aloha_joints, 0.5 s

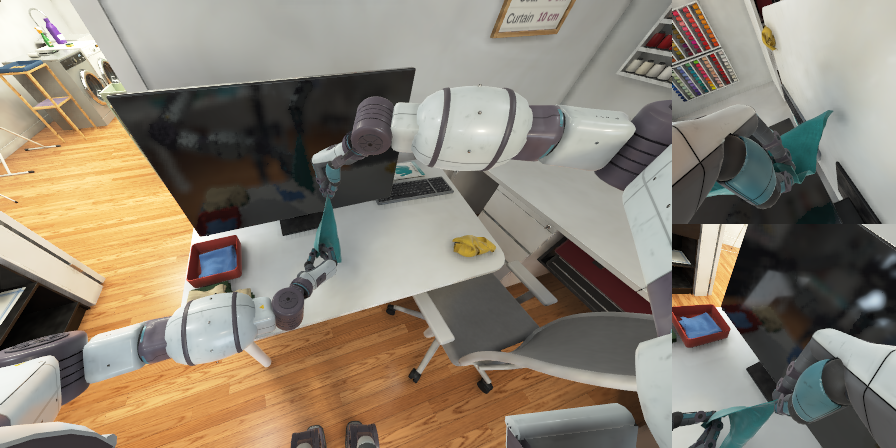R joints 96 45 -94 116 66 -56 39, 617 -31 648, 0 0 -100, 77 64 0, 0, tips 21 52 154, 30 63 155, 10 59 154. L joints 41 43 -84 117 -44 -49 12, 566 22 421, 95 18 -25, -19 98 0, 0, tips 22 -52 150, 32 -68 154, 7 -65 152. Torso joints 570. Base. Head -5 48. Camera 103 -7 1074, 67 -6 -74, -9 -100 0
[0.715, 0.747, -1.471, 2.044, -0.769, -0.855, 0.203, 0.00, 0.022, -0.052, 0.150, 0.032, -0.068, 0.154, 0.007, -0.065, 0.152, 1.672, 0.787, -1.642, 2.023, 1.146, -0.972, 0.683, 0.00, 0.021, 0.052, 0.154, 0.030, 0.063, 0.155, 0.010, 0.059, 0.154, 0.570, 0.000, 0.000, 0.000, -0.086, 0.836]

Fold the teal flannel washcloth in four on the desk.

[0.715, 0.747, -1.471, 2.044, -0.769, -0.855, 0.204, 0.00, 0.025, -0.078, 0.138, 0.029, -0.046, 0.144, 0.006, -0.058, 0.149, 1.672, 0.787, -1.641, 2.024, 1.145, -0.972, 0.684, 0.00, 0.026, 0.087, 0.137, 0.028, 0.037, 0.142, 0.007, 0.049, 0.148, 0.570, 0.000, 0.000, 0.000, -0.086, 0.836]
